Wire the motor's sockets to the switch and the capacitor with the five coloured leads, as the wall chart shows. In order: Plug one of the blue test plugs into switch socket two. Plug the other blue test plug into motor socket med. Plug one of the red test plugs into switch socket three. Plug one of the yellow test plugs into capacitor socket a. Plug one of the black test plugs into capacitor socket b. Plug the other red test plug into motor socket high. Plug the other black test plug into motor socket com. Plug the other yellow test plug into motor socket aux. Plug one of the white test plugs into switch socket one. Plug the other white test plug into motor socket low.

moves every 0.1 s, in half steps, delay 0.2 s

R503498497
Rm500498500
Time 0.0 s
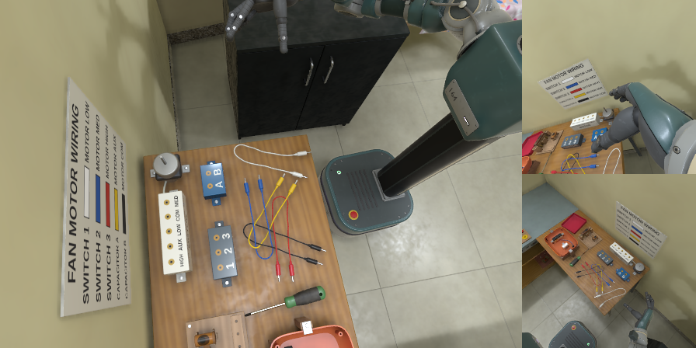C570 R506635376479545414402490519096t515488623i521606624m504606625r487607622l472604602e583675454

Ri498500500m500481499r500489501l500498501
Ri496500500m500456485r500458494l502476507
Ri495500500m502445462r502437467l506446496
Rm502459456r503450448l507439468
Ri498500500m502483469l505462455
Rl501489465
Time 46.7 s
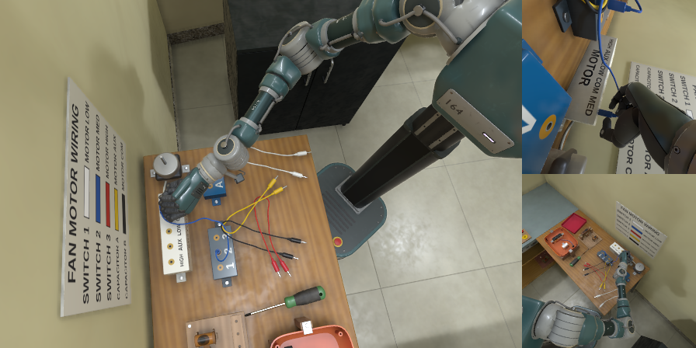C570 R447698303410544504490489401011t518529607i518565608m507543574r490541562l478540557e537659391

R503500500t500501500r500500502
Rr500500502l501500501
hold
R504498499
R510494499
R517484498
R526470498
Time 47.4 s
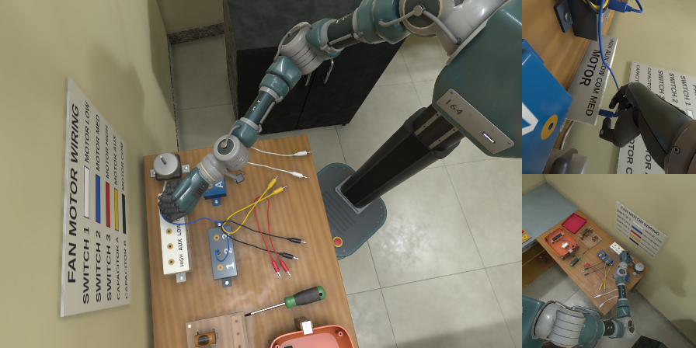C570 R447698302410544504490489401010t518529607i518565608m507544574r490541565l479539559e537659391

R531452498500502497500
R534436499498504491500
R533424494496506484500e458452528
R535420487495508477500
R542426478493510471500
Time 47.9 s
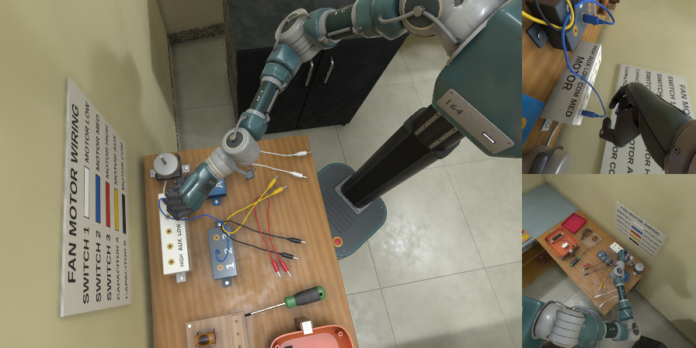C570 R454686302412548505487488402010t518529607i518565608m507544574r490541565l479539559e535654396

R559442467489512467500
R574456459487514465500
R583470454486512464500
R584482453486510464500
R583490454486510464500
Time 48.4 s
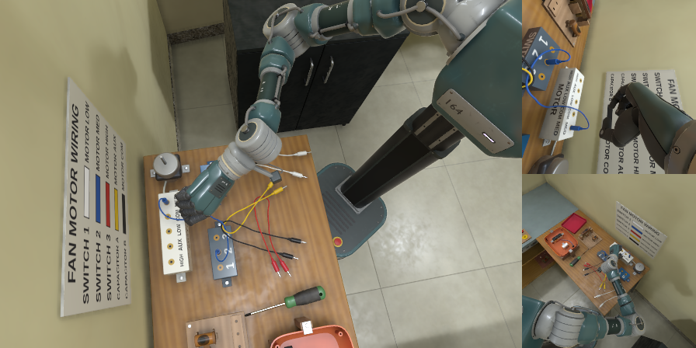C570 R471671293432573507472484405010t518529607i518565608m507544574r490541566l479539559e527651392

R583494454486510464500
R581494452486510464500
R581496452486508464500
R581498455486508464500
R580502457487508463500e522524453
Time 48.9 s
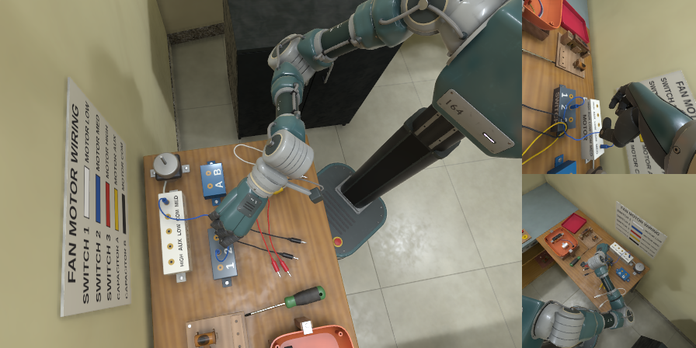C570 R494670280461592501458483411010t518529607i518565608m507544574r490541566l479539559e532660377

R577508456486506464500
R571518459486506464500
R565534465486508464500
R554550473486508464500
R539566480486508464500
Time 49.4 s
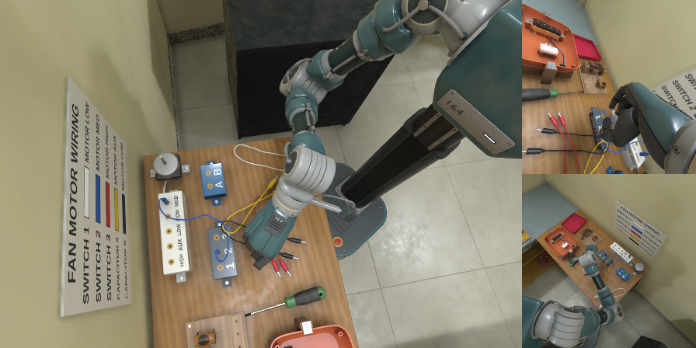C570 R513674269490599491448487415010t518529607i518565608m507544574r490541566l479539559e538665368

R523580487485510463500
R512588492486510464500
R503590497484510465500
R500590500484510468500
R500584503486508473500
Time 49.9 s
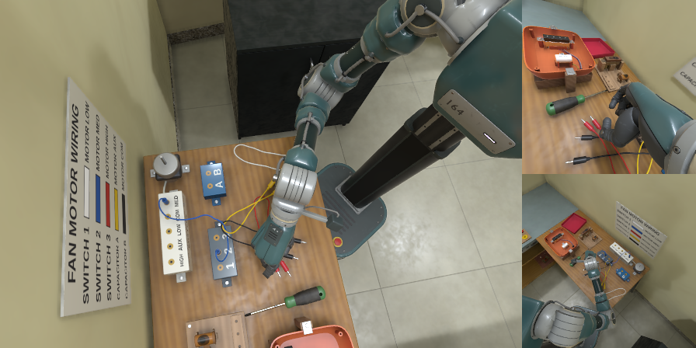C570 R521694265522595478438496421010t518529607i518565608m507544574r490541566l479539559e550671370

R500572503488506481500
R500554503492506488500
R501534501495504494500
R501516499
hold
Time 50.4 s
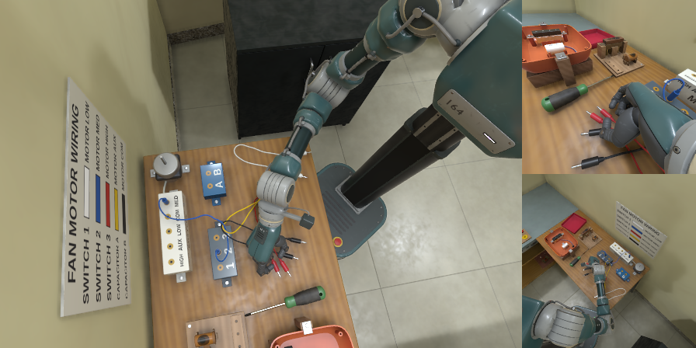C570 R521713265538586466433500426010t518529607i518565608m507544574r490541566l479539559e556672374

hold
hold
R499504496501504501500
R496510490503510503500
R496518490506510503500
R499522493504508502500
